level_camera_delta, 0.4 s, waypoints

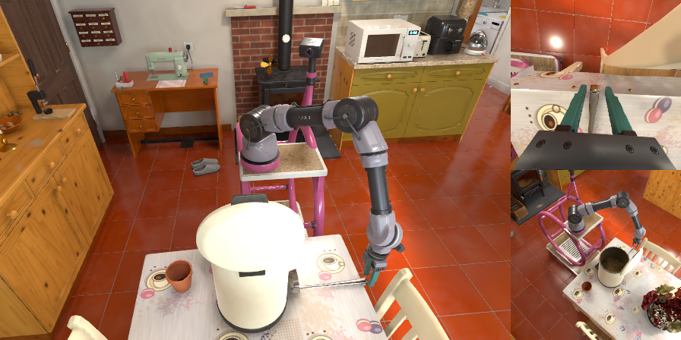R 397 994 675, 0 100 0, 8 0 -100, 36. Camera 1793, -1 59 81, 100 2 0

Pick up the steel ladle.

R500516501500500500500
